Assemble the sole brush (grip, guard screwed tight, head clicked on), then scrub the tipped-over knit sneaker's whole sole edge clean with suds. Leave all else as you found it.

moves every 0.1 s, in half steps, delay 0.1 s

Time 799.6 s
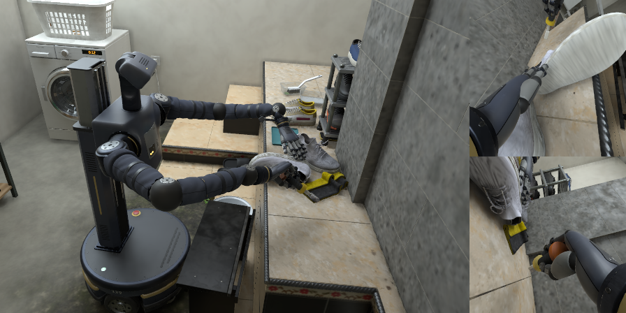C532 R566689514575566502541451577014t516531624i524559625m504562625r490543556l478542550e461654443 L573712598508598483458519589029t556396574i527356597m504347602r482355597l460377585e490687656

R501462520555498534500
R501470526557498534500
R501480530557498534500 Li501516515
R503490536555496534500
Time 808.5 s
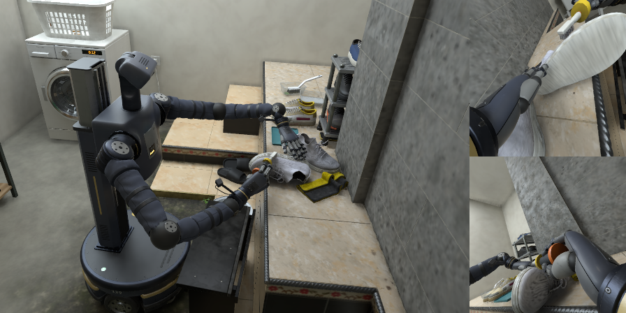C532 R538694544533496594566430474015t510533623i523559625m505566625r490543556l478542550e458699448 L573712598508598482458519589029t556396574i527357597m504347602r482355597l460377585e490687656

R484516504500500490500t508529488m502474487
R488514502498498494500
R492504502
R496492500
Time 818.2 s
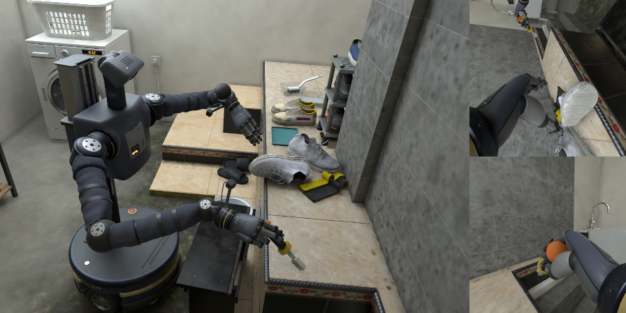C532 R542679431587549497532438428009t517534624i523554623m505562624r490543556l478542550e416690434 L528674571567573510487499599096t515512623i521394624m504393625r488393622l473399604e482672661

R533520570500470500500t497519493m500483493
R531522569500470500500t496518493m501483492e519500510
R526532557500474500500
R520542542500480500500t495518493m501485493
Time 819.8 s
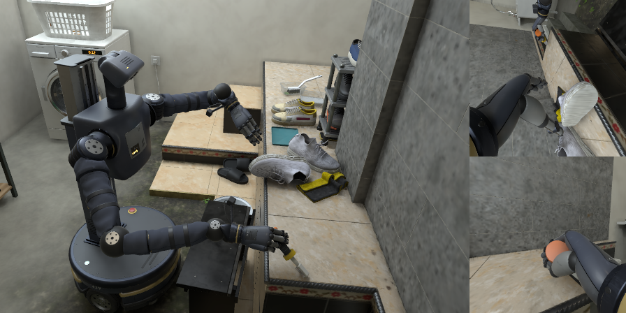C532 R551703453584549523552438441000t514544621i523554624m506552622r490543556l478542550e420704443 L528674571567573510487499599096t515512623i521394624m504393625r488393622l473399604e482672661

hold
R502500502500502500500e504496499
R505498505500508500500t500507498e509500505
R512498513500514500500m499494497
R516498516500518500500
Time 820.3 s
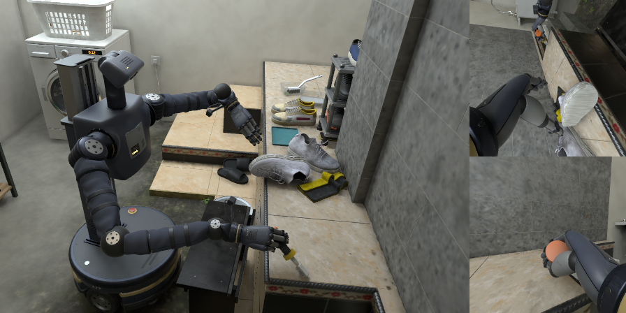C532 R552703453585548521550437440000t514544621i523553624m506551622r490543556l478542550e421705443 L528674571567573510487499599096t515512623i521394624m504393625r488393622l473399604e482672661

R518498518502520502500
R518498518502522502500
R519498520500524500500
R519498522500522500500
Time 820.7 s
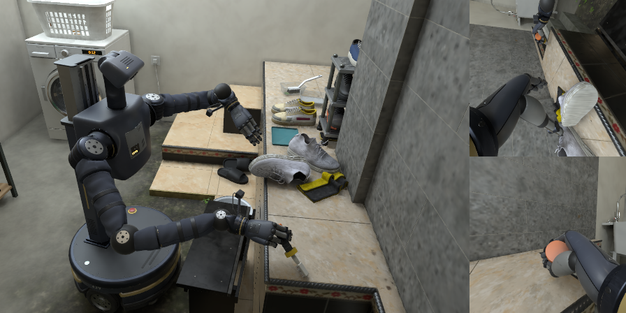C532 R556703456587548508541438433000t514543621i523553624m505551621r490543556l478542550e427708450 L528674571567573510487499599096t515512623i521394624m504393625r488393622l473399604e482672661

R517498522500522500500
R517498520500522500500
R517498522502520500500e537498539
R517498522502520500500t501507498m500494496
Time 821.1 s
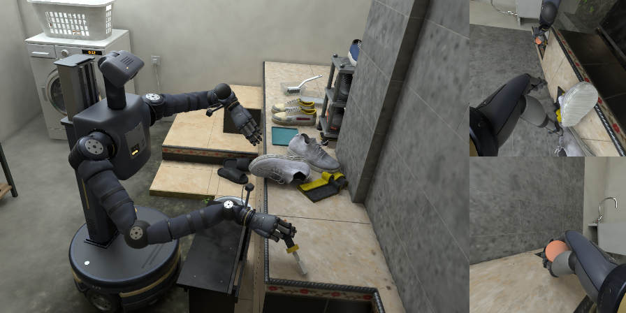C532 R559702460587548493529437428000t514543621i523553624m505551621r490543556l478542550e434711459 L528674571567573510487499599096t515512623i521394624m504393625r488393622l473399604e482672661

R515500522500520502500
R513500524500518502500
R512500527500516500500
R510500527500516500500
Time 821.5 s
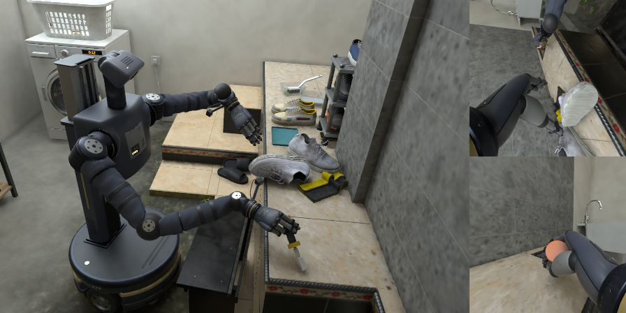C532 R563702464585549481518438424000t514543621i523553624m505550621r490543556l478542550e442710468 L528674571567573510487499599096t515512623i521394624m504393625r488393622l473399604e482672661

R510500527500514500500
R509500525502512500500
R504500518502510500500
R502498512
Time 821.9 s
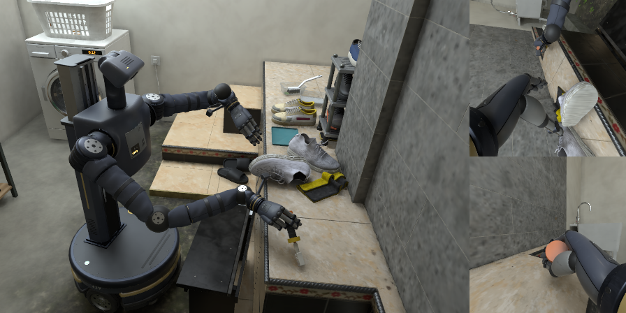C532 R565702470583548472510437423000t515543621i523553624m505550621r490543556l478542550e447709477 L528674571567573510487499599096t515512623i521394624m504393625r488393622l473399604e482672661

R501498506500502500500
hold
R500500500
hold
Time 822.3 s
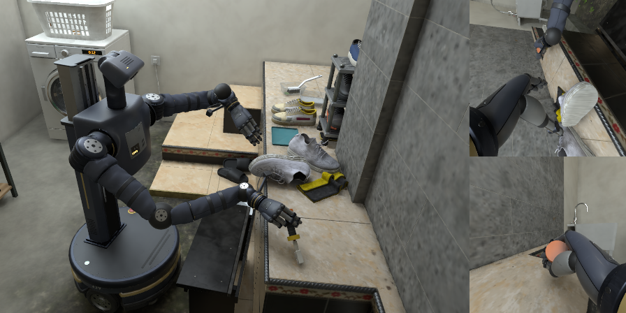C532 R565702471582548470508437422000t515543621i523553624m505550621r490543556l478542550e448708479 L528674571567573510487499599096t515512623i521394624m504393625r488393622l473399604e482672661

hold
R500500500499496506500
R500500500496492513500
R498502500493484521500
R496502501491478527500m500493496
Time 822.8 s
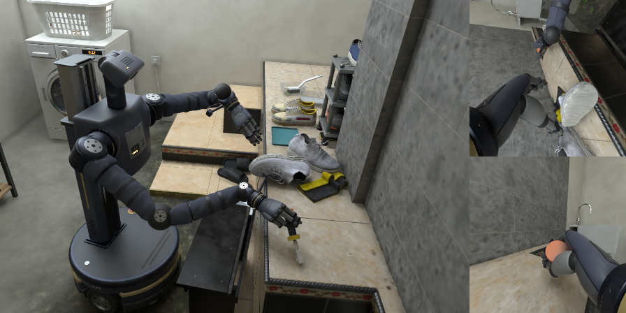C532 R565703472580553472515436425000t515543621i523553624m505550621r490543556l478542550e448708478 L529674571567573510487499599096t515512623i521394624m504393625r488393622l473399604e482672661

R496502501490474532500e488484455
R496502503488472534500
R496502503487472536500
R494502501488472534500
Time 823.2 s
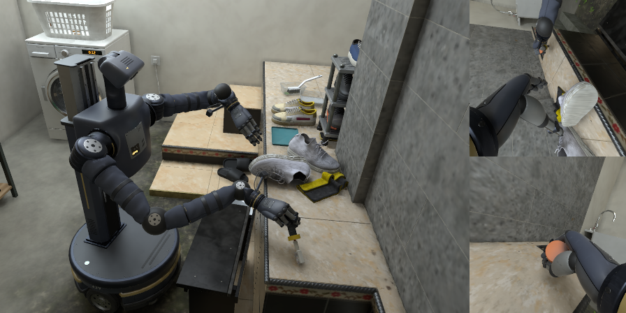C532 R564704472570569481545437436000t515542622i523553624m507549620r490543556l478542550e445706469 L528674571567573510487499599096t515512623i521394624m504393625r488393622l473399604e482672661

R494504501488472534500
R494504501486472534500
R494506503484474534500
R494506503482474535500
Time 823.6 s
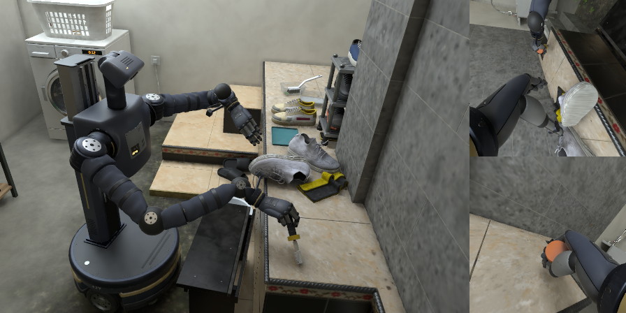C532 R562706473554583486571446455000t515542622i523553624m506549620r490543556l478542550e445699463 L528674571567573510487499599096t515512623i521394624m504393625r488393622l473399604e482672661

R492508503480474533500
R492512503480474531500
R493514505478476531500
R493512505476476531500
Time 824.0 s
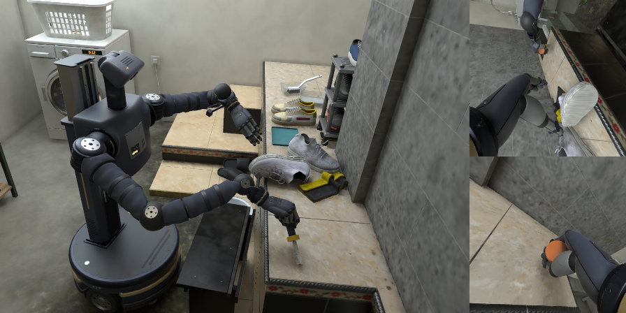C532 R560709473536592481589461477000t515542622i523553624m506549620r490543556l478542550e446692460 L528674571567573510487499599096t515512623i521394624m504393625r488393622l473399604e482672661

R493512505476476531500
R492510503476478533500
R492512503476480533500
R493510505476480533500
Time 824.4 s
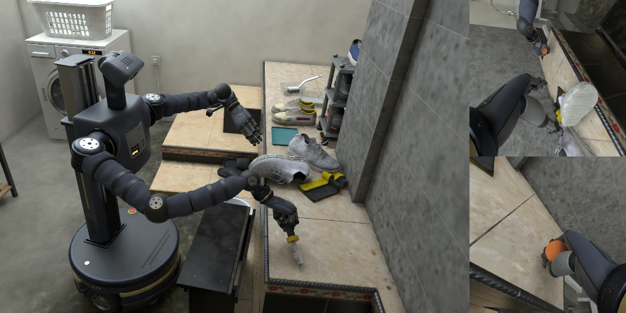C532 R558712474517593468598482499000t515542622i523553624m506549620r490543556l478542550e450686463 L528674571567573510487499599096t515512623i521394624m504393625r488393622l473399604e482672661

R492510503476480533500
R494510503476482533500
R494512503474484534500
R495514505472484530500
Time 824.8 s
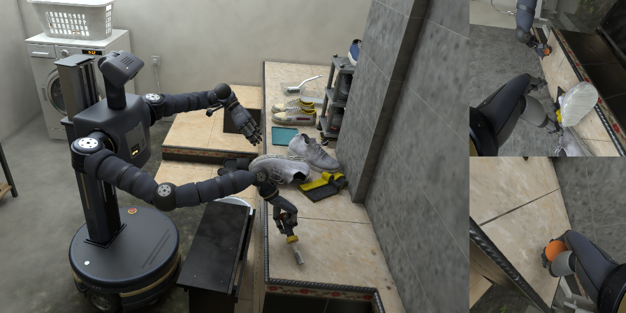C532 R556714474499588453599508514000t515542622i523553624m506549620r490543556l478542550e455680470 L528674571567573510487499599096t515512623i521394624m504393625r488393622l473399604e482672661

R495516505474490520500
R497518504479496509500
R498514502486498502500
R498510502492500497500
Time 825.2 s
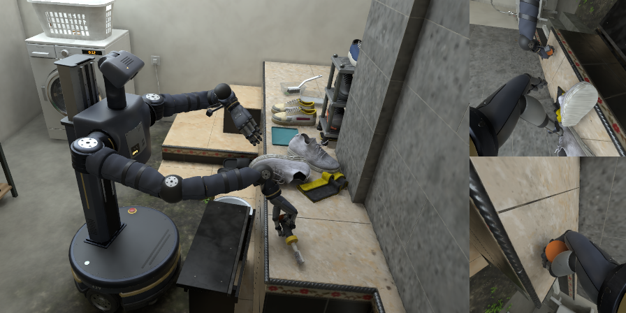C532 R555718474492578438596524518000t515542622i523553624m506549620r490543556l478542550e459677478 L529674571567573510487499599096t515512623i521394624m504393625r488393622l473399604e482672661

hold
hold
R500498498
hold
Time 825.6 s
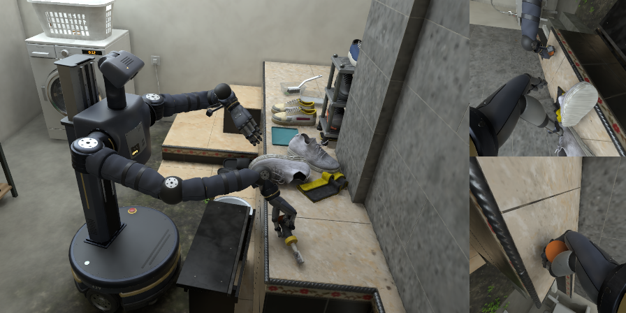C532 R554719474493576436596523517000t515542622i523553624m506549620r490543556l478542550e459679478 L529674571567573510487499599096t515512623i521394624m504393625r488393622l473399604e482672661

hold
hold
R502500502496500501500
R504500501492500499500
R506500501487498496500
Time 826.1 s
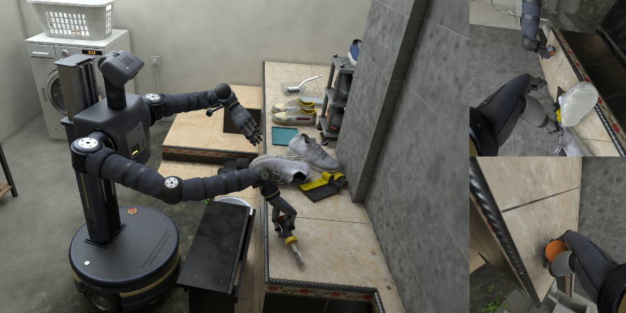C532 R555719474493576435596523517000t515542622i523553624m506549620r490543556l478542550e459679478 L528674571567573510487499599096t515512623i521394624m504393625r488393622l473399604e482672661

R506500503485498496500e503498508
R508502503483500496500
R508500503483500496500
R506502501485500496500
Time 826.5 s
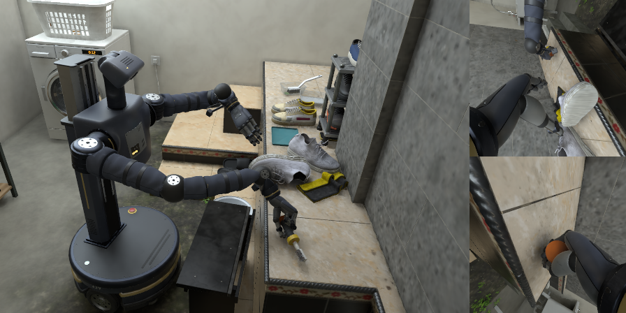C532 R556719474495569427596522515000t515542622i523553624m506549620r490543556l478542550e460678481 L528674571567573510487499599096t515512623i521394624m504393625r488393622l473399604e482672661

R504502499490500497500t500506498i500497499m499495497
R502500500t500502500i500499500m500498499
Rt500499500i500501500m500501500
Rt500498500i500502500m500502500
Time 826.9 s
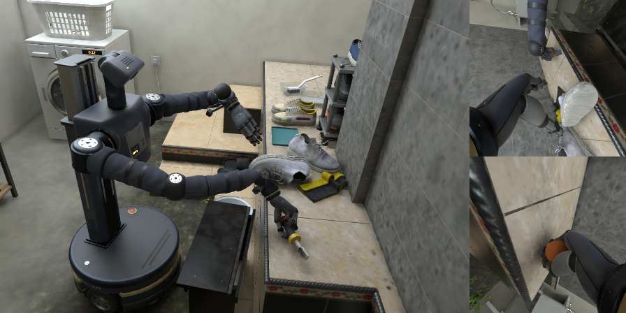C532 R557719474496563422597522513000t515542622i523554624m506549620r490543556l478542550e461679483 L529674571567573510487499599096t515512623i521394624m504393625r488393622l473399604e482672661

Rt500498500m500502500
hold
Rt500497500i500503500m500504500
hold
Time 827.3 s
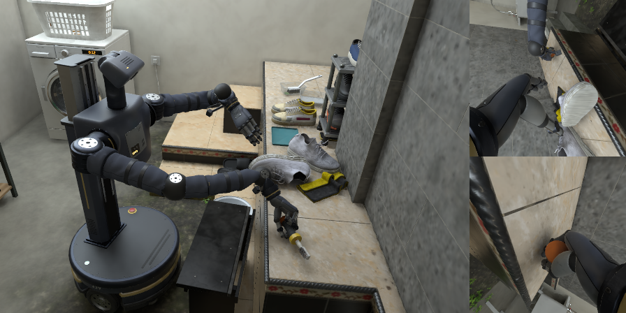C532 R557719474497563422597522513000t515539622i524556624m507551621r490543556l478542550e461679483 L529674571567573510487499599096t515512623i521394624m504393625r488393622l473399604e482672661

Rt500497500i499503500m500503500
Rt499500500i500501500
Rt500497501i500503501m501506501r500499502l500499501
Rt500494501i501505501m500510502r500498504l501498505
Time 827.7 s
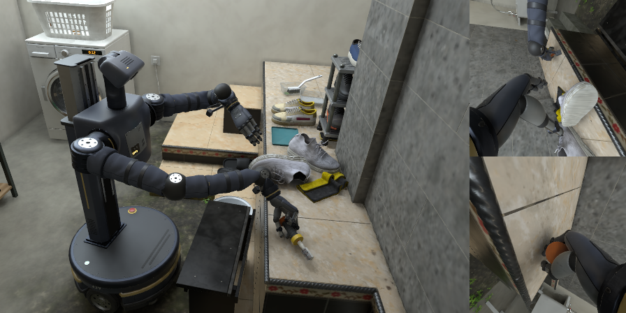C532 R557719474497563422597522513007t515536622i523559624m507556621r490543556l478542550e461679483 L529674571567573510487499599096t515512623i521394624m504393625r488393622l473399604e482672661

Rt500493502i500505501m500512503r500499503l500499504
Rt500494501i500505501m499509503r500499506l501498504
Rt500494501i500507501m499509502l500499504
Ri501508501r500500504l501499504
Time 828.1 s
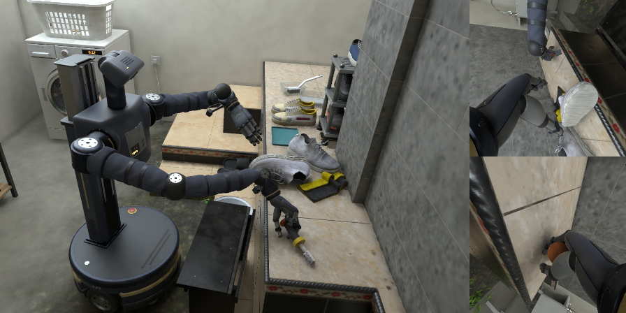C532 R557719474497563422597522513022t515530624i523563625m507569625r490541560l478540555e461679483 L528674571567573510487499599096t515512623i521394624m504393625r488393622l473399604e482672661

Ri501508501m499503501r500500502l500501503
R500500500m499500500r500500502l500500502
Rt500496500i501509500m499500500l500500501
R500500500i501509500
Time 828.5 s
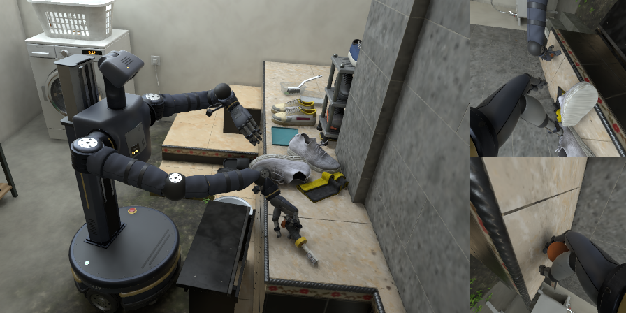C532 R557718474497563422597521513031t515526624i523568625m506575626r490541565l478539559e461679483 L528674571567573510487499599096t515512623i521394624m504393625r488393622l473399604e482672661

Ri501509500m499499499r500499501
Rt500499500i501507501m500498499
Rm500497499
Ri501504501
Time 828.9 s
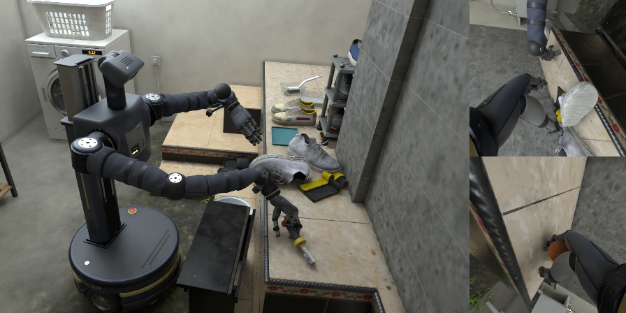C532 R557718474497563422597521513037t515522624i523573625m506575626r490540566l478539559e461679483 L528674571567573510487499599096t515512623i521394624m504393625r488393622l473399604e482672661

Rm500497499
Rm500497499
Ri502503501m500497500
Rm500497500r500501500
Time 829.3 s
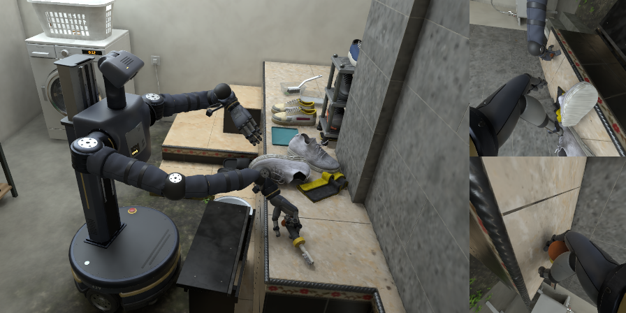C532 R557718474497563422597521513036t515522624i523573625m506573625r490540566l478539559e461679483 L528674571567573510487499599096t515512623i521394624m504393625r488393622l473399604e482672661

Ri502502501
Ri501502501
hold
Ri501502501
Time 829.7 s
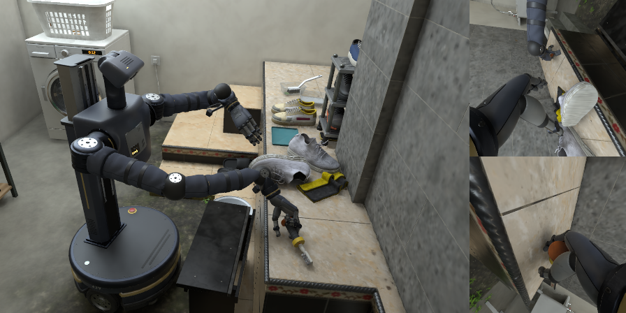C532 R557718474497563422597521513035t515522624i524573626m506571625r490541566l478539559e461679483 L528674571567573510487499599096t515512623i521394624m504393625r488393622l473399604e482672661

hold
Ri501502500
hold
Rt500499500m500500499r499500501
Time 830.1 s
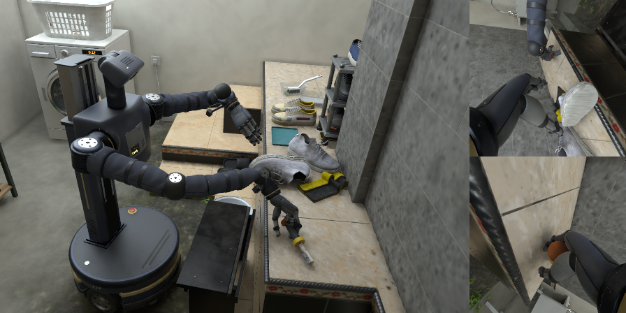C532 R558718474497563422597521513034t515522624i524572626m506571625r490541566l478539559e461679483 L528674571567573510487499599096t515512623i521394624m504393625r488393622l473399604e482672661

R500504498498498498500
R500504500495498495500t500498500i501504500m500502500
R500506500491498489500m500502500r500499500
R500506498486498486500t500498500i501506500m500503500
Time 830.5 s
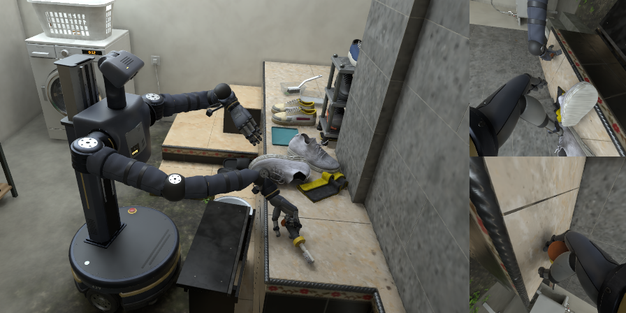C532 R558718474499562421597519514036t515521624i524572625m506572625r489540567l478539560e460679482 L528674571567573510487499599096t515512623i521394624m504393625r488393622l473399604e482672661

R502506498484498484500r501500500
R502506498484496484500t500498500i500506500m500502500
R502508500486496484500i500505500
R502508500486498484500t501498500i500505500m500502500
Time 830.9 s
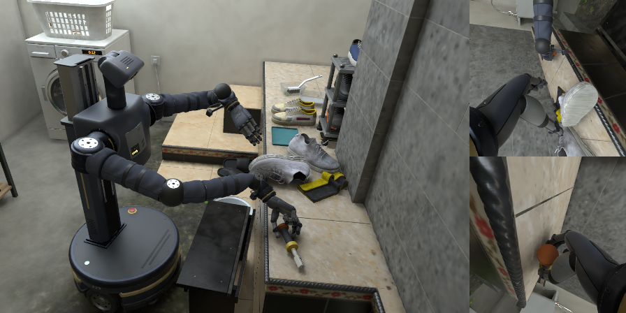C532 R558719474507552415599509514042t514519624i524576625m506575625r490540567l478539560e458682478 L528674571567573509487499599096t515512623i521394624m504393625r488393622l473399604e482672661

R502506500484498484500
R502506500484496484500t500497500i500503500m500502500e497504494
R502504498488496485500t500498500i500501500
R502502498491498489500t500497500m500502500
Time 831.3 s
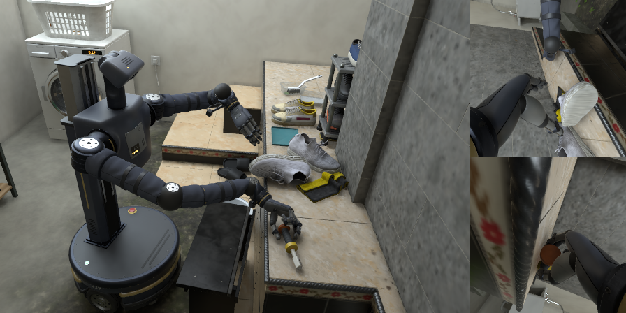C532 R559720473515541410599499516047t515517624i524581625m506577625r490540567l478539560e457685477 L528674571567573510487499599096t515512623i521394624m504393625r488393622l473399604e482672661

Ri500498500
R500500500498500498500t500498500i500499500m500502500
hold
Rt500499500
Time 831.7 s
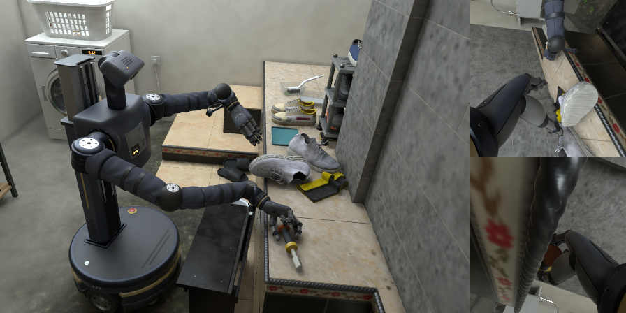C532 R559720473518536409598494517050t515514624i524580625m506579625r490540567l478539560e457686477 L529674571567573510487499599096t515512623i521394624m504393625r488393622l473399604e482672661

hold
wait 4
R500492500506498499500
R498482502514498498500
R496466501526496499500
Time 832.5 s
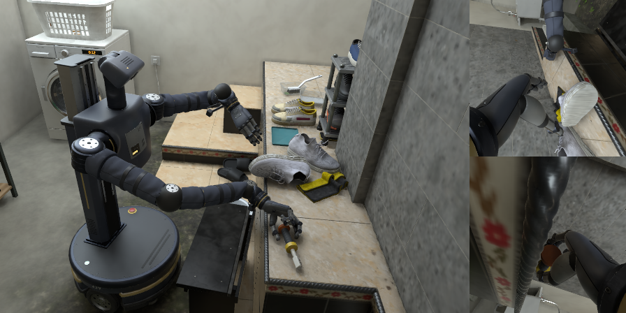C532 R559719473519539410598493518052t515514624i524580625m506580625r490540567l478539560e457685476 L529674571567573510487499599096t515512623i521394624m504393625r488393622l473399604e482672661

R492456501538492497500
R481456496550490495500
R473464491558488496500
R464472485562486496500
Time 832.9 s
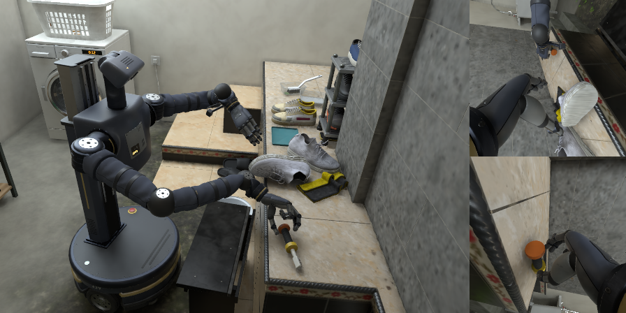C532 R557711474525564427597485520052t515514624i524580625m506580625r490540567l478539560e453682465 L529674571567573509487499599096t515512623i521394624m504393625r488393622l473399604e482672661

R457478483562486496500
R455482482562488496500e434504428
R455486482562488496500
R457488479560488496500
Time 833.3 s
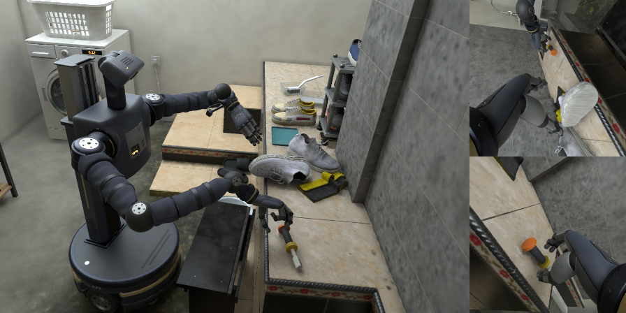C532 R548707472533588466594472520052t515514624i524580625m506580625r490540567l478539560e440683449 L528674571567573509487499599096t515512623i521394624m504393625r488393622l473399604e482672661

R459490481556488495500
R470492486544490496500
R483496490528494498500
R494498497514498500500
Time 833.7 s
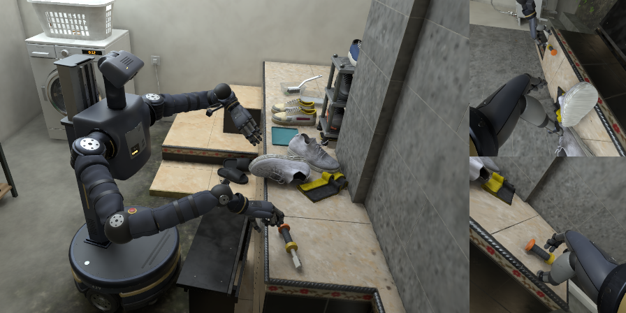C532 R541705470537593502591463516052t515514624i524580625m506580625r490540567l478539560e427686439 L528674571567573510487499599096t515512623i521394624m504393625r488393622l473399604e482672661

hold
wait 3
Rt505502501i500504500m500501500
Rt530517499i501516499m500513502r500499504l501500501
Rt550540486i502537492m499538499r498509534l500499513
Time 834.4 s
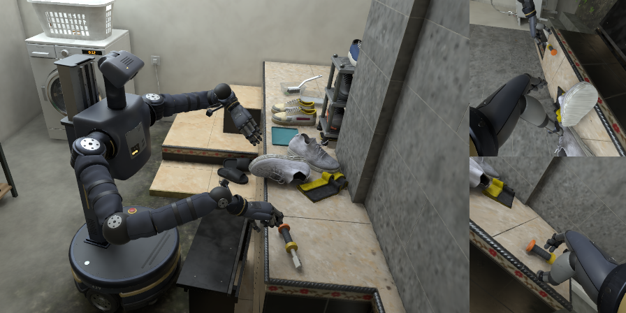C532 R540705470537593506592463515052t516514624i524581625m506580625r490540567l478539560e426686438 L528674571567573510487499599096t515512623i521394624m504393625r488393622l473399604e482672661

Rt548560468i502548481m499558487r494551553l492522540
Rt519568456i501543475m498556476r493595531l481564537
Rt489555462r495589501l480582509
Rt482531478i500511490r498550482l487557489
